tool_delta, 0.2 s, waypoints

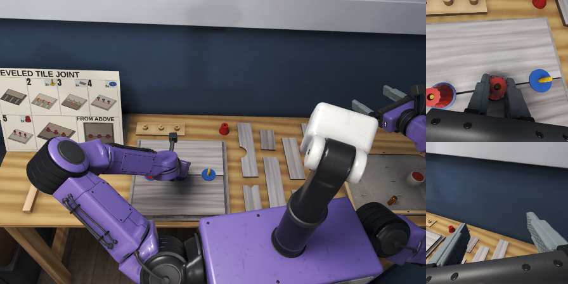R 487 655 703, -33 29 90, 89 -21 40, 94. L -55 973 666, 16 82 55, 96 0 -27, 26. Base. Camera 1048, 5 78 62, 100 -6 0

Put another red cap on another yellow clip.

L495500507500500500496
